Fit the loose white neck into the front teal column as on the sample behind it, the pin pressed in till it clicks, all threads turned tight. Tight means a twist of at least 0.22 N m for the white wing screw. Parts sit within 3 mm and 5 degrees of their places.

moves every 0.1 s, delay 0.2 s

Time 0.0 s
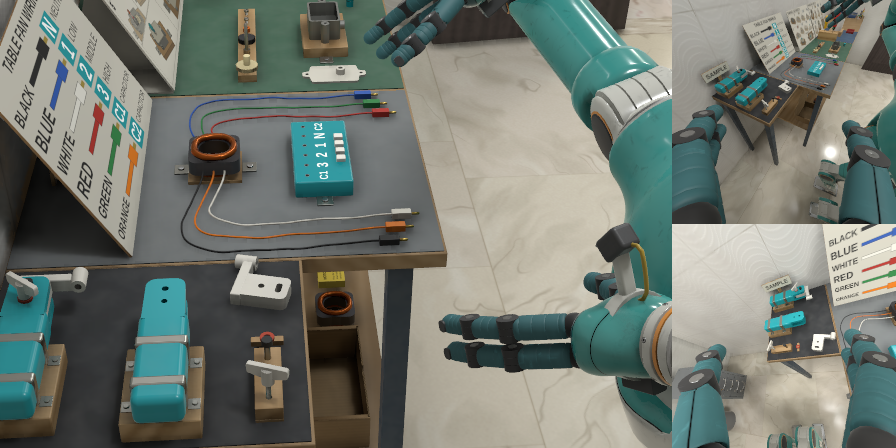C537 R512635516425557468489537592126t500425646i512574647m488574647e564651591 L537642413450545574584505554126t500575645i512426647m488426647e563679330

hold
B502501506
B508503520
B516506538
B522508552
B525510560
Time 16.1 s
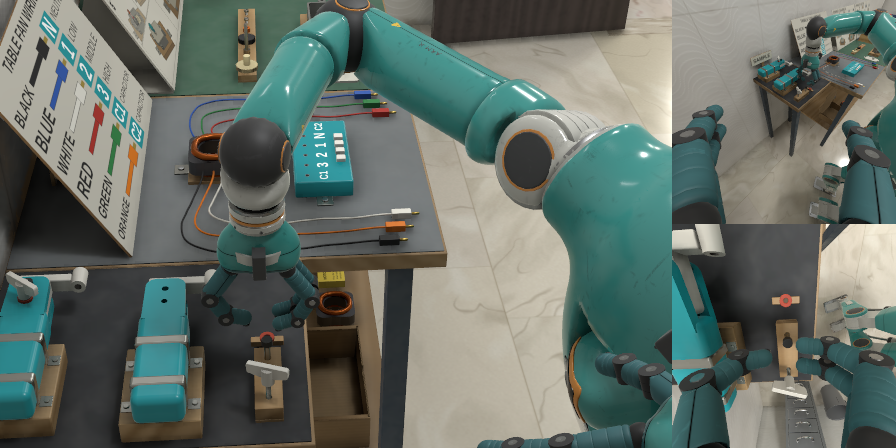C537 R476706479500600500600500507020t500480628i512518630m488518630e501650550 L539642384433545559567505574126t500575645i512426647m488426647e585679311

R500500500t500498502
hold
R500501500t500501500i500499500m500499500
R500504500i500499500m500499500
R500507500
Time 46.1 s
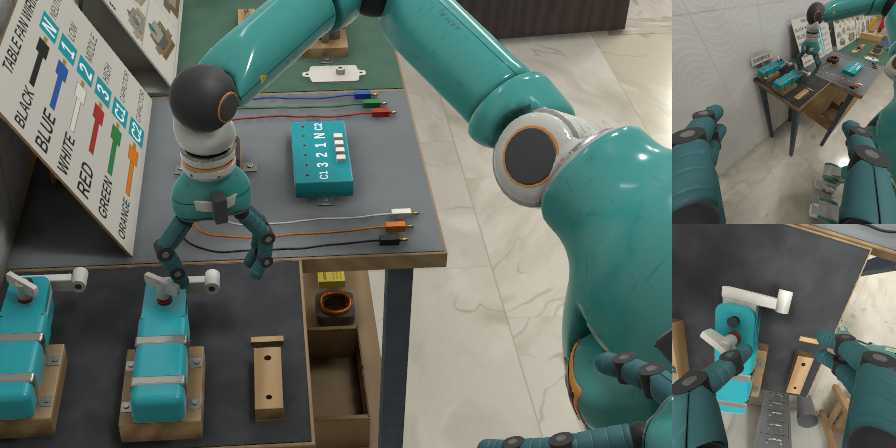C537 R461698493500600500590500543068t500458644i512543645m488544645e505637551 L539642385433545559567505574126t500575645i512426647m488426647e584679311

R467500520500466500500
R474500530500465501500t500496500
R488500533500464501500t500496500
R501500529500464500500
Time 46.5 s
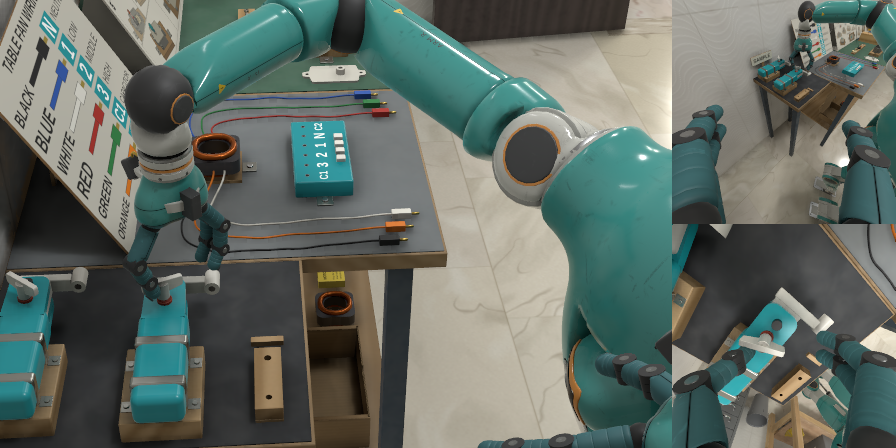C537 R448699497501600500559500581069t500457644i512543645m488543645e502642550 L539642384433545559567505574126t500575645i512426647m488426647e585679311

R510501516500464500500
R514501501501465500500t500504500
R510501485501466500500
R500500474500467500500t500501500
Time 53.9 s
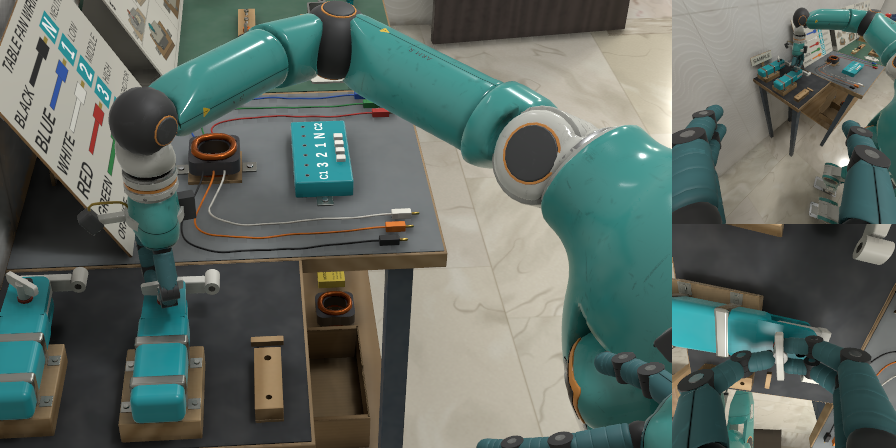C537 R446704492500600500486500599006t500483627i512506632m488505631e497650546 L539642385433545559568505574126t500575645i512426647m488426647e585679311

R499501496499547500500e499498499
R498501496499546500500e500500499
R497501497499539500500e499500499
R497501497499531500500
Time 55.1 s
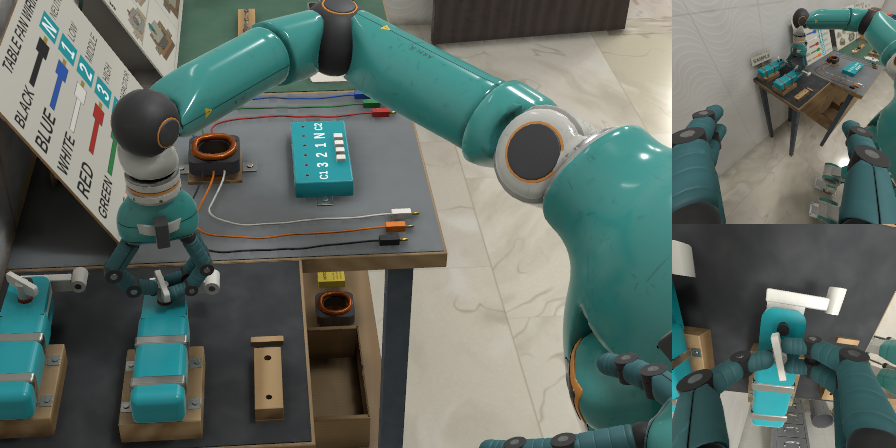C537 R447704491501600501598499518006t500482626i512505631m488506631e497649546 L539642384433545559567505574126t500575645i512426647m488426647e585679311

R495501501499511501500
R495501501500511501500
R495501501500510500500
R495501501500510500500
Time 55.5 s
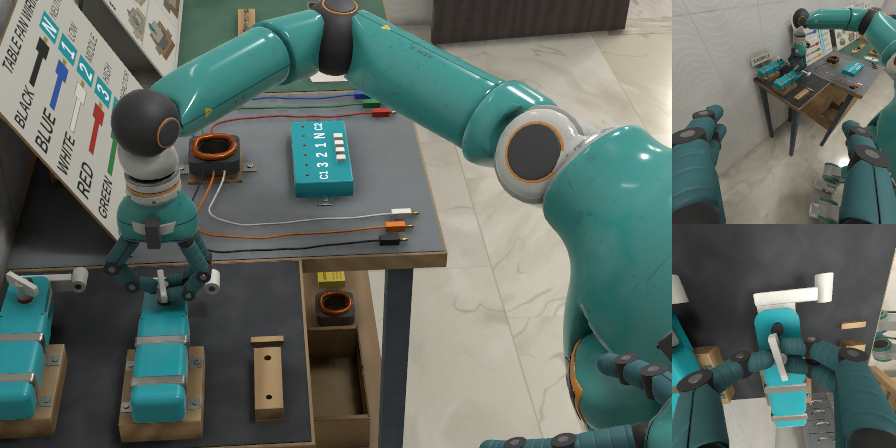C537 R447704491500600500600500498006t500482627i512504631m488506631e497648546 L539641384433545559567505574126t500575645i512426647m488426647e585679311

R495501501500510501500
R495501502500510501500
R499501500500498500500
hold
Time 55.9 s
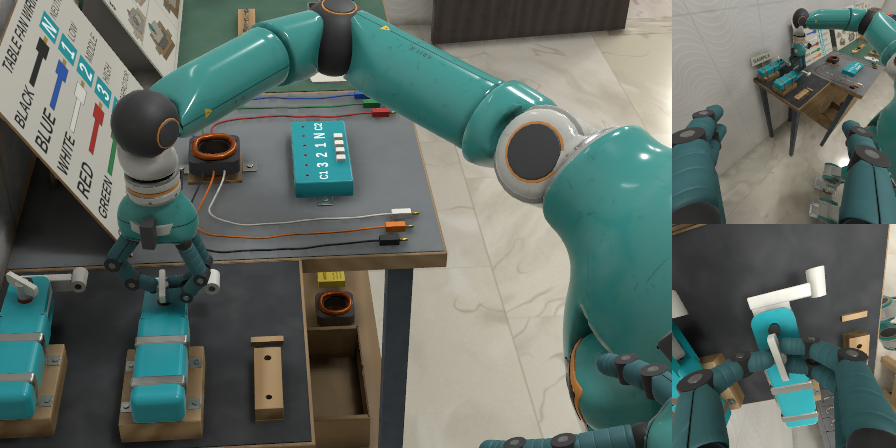C537 R447704491500600500599500486006t500482627i512503631m488507631e497648546 L539641384433545559567505574126t500575645i512426647m488426647e585679311

hold
hold
hold
Rt500508497i500491494m500487492
Rt500502499i500498498m500497498
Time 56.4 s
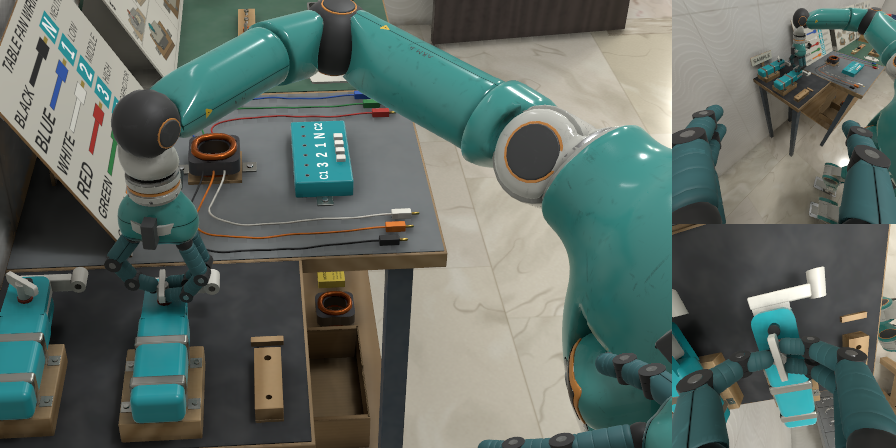C537 R447704491500600500599500490006t500482627i512503631m488506631e497648546 L539642384433545559567505574126t500575645i512426647m488426647e585679311

Rt500499500i500501500m500501500
Rt500498500i500503500m500502500
Rt500496500i500504500m500503500
Rt500496501i500506500m500505500
Rt500498501i500512499m500508499
Rt500502502i500509500m500507499
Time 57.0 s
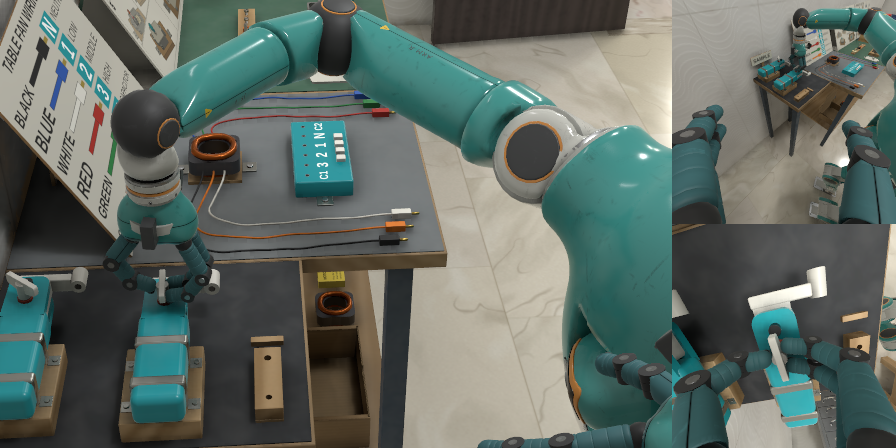C537 R447704491500600500599500489012t500478627i512506631m488510631e497648546 L539642384433545559567505574126t500575645i512426647m488426647e585679311

Rt500505502m500504500
Rt500506501m500501500
Rm500499500
Re499508500 Le500500500
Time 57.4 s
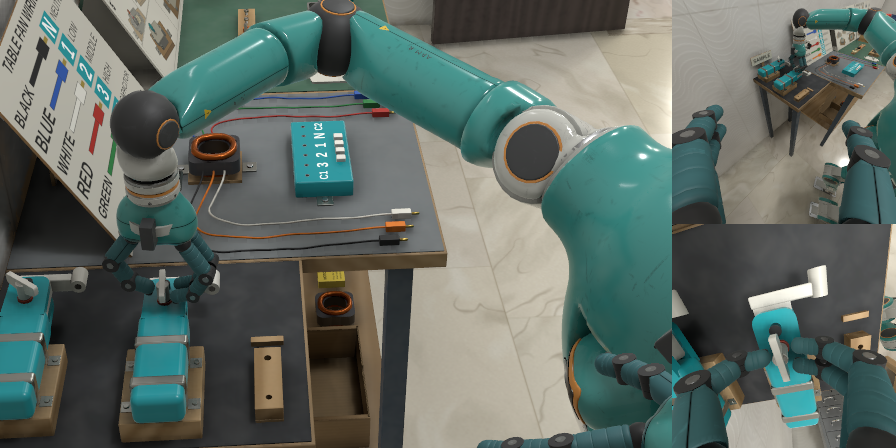C537 R447704491500600500599500489019t500480629i512516631m488516631e497649546 L539642384433545559567505574126t500575645i512426647m488426647e585679311

Rt500502500e498515499
R500500500e497519498
Re498521499
Rt500502499e497525497
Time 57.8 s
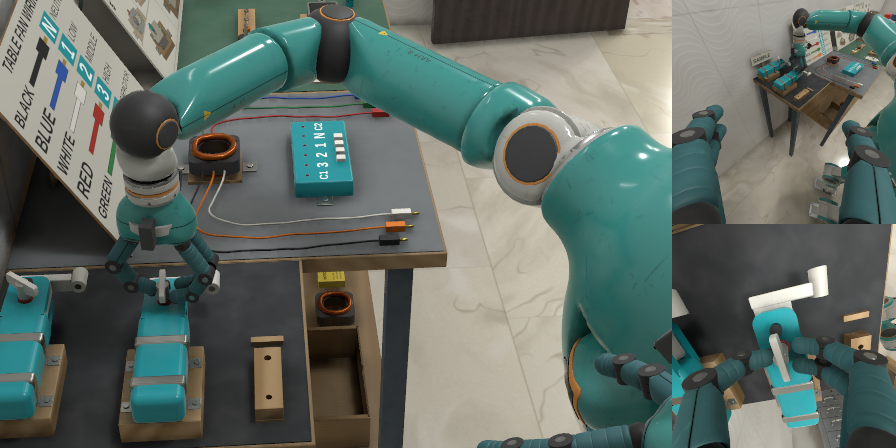C537 R447704491500600500599500489016t500482630i512516631m488516631e496654546 L539641384433545559568505574126t500575645i512426647m488426647e585679312

Rt500502499e497524496
R500499500e497523495
Rt500500499i500502500m500503500e497526493
R500497500t500490500i500511500m500511500e497520493
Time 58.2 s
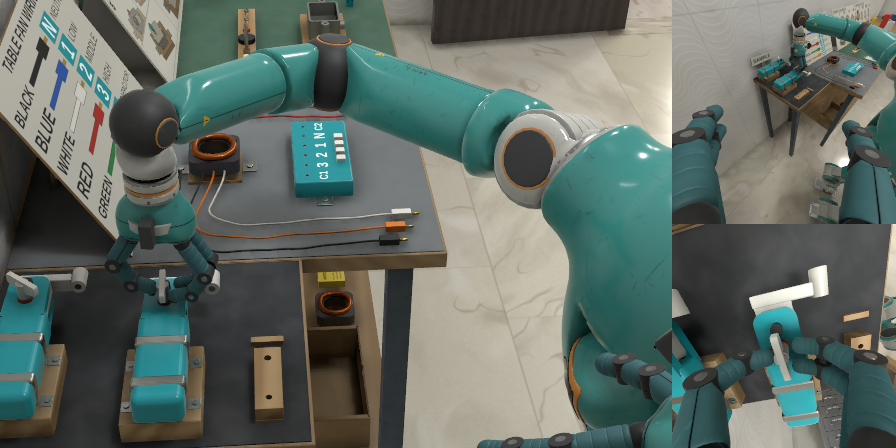C537 R447704491501600500599499489016t500483630i512516631m488516631e495664544 L538642384433545559567505574126t500575645i512426647m488426647e585679311

R500493500t500486501i500512500m500512500e498510495
R502487500500500501500e498500498
R504481500500500503500t500495500e500493502
R512478500500500507500
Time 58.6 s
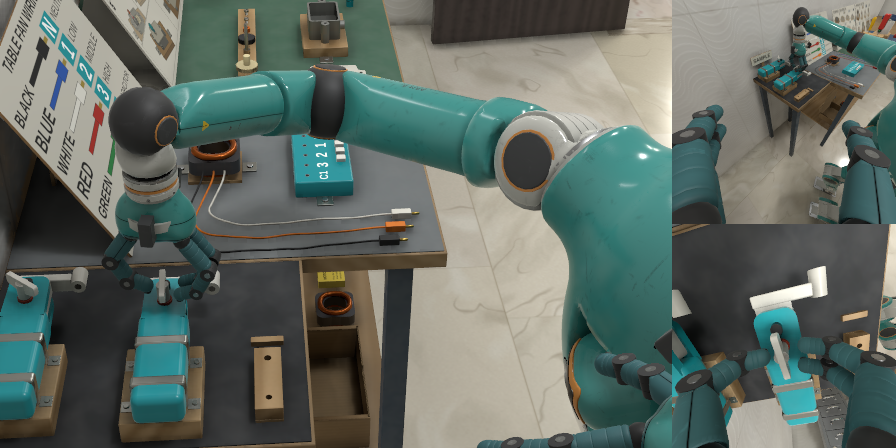C537 R447702491501600500599499489035t500473630i512525631m488525631e494669542 L539641384433545559567505574126t500575645i512426647m488426647e585679311

R521476501500500512500t500501499
R532478501500500517500e523491525
R540479501499500521500e526502524
R541481501499500522500e523511519
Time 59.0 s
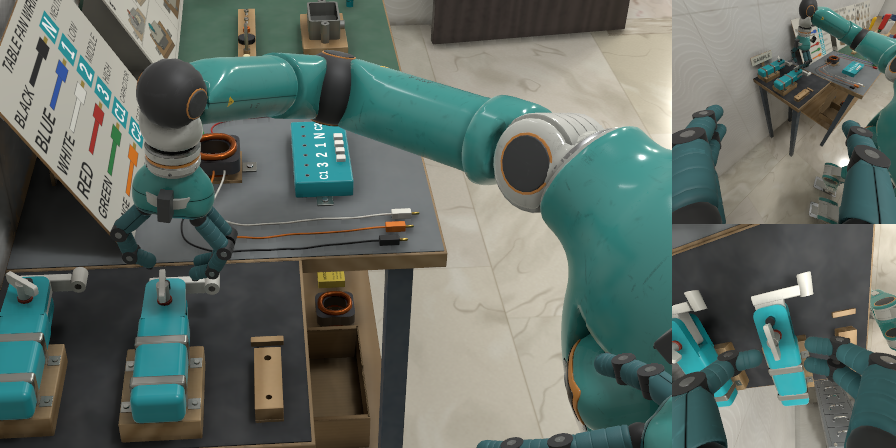C537 R453692491487599500599513489040t500470630i512528631m488528631e500664550 L539642384433545559568505574126t500575645i512426647m488426647e584679311

R537484501499500521500
R527489501500500516500
R517493500500500510500e507501505
R509497499500500504500e504496504
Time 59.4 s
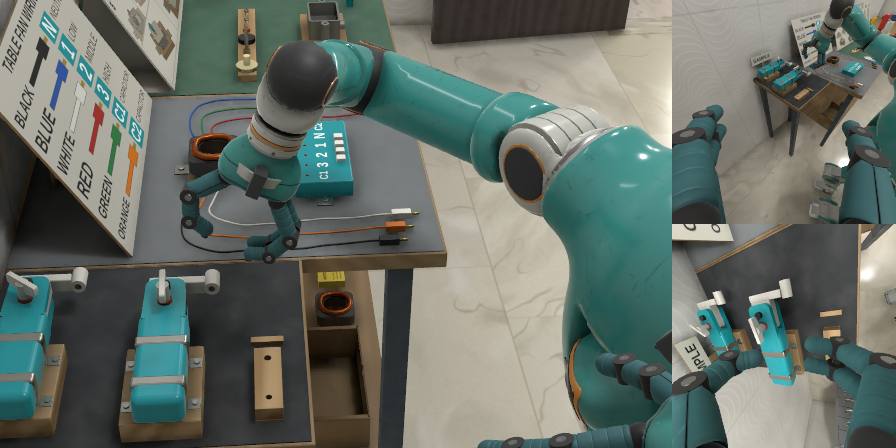C537 R469684491455589499589544489040t500471629i512528631m488528631e508670556 L539642384433545559568505574126t500575645i512426647m488426647e585679311

R503499500
hold
hold
hold
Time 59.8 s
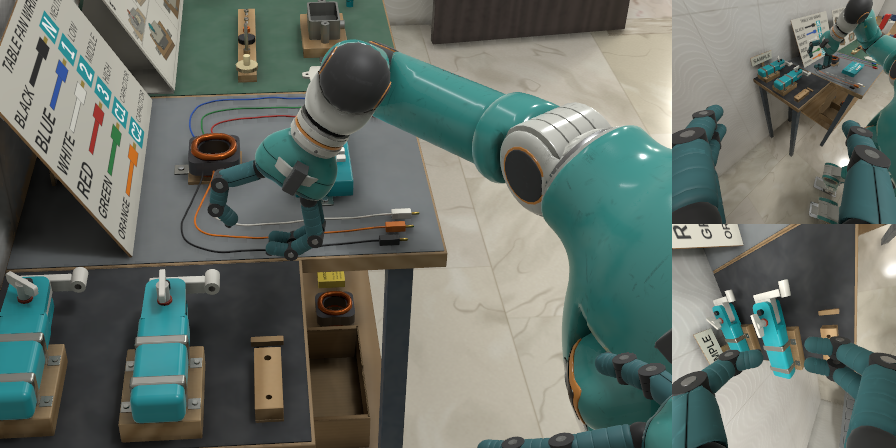C537 R472683491450587499586550489040t500471629i512528631m488528631e509669557 L539642384433545559567505574126t500575645i512426647m488426647e585679311

hold
hold
hold
hold
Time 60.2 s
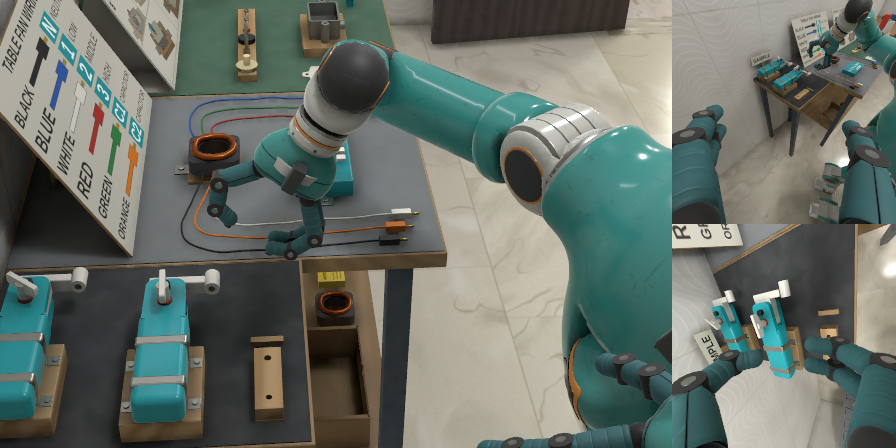C537 R472683491450587499586549489040t500471629i512528631m488528631e509669557 L539642384433545559567505574126t500575645i512426647m488426647e585679311

hold
hold
hold
hold
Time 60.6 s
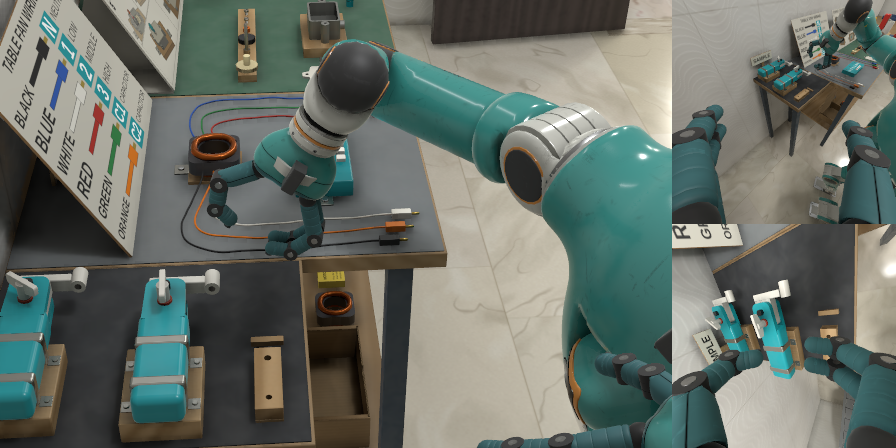C537 R472683491450587499586549489040t500471629i512528631m488528631e509669557 L539642384433545559567505574126t500575645i512426647m488426647e585679311

done
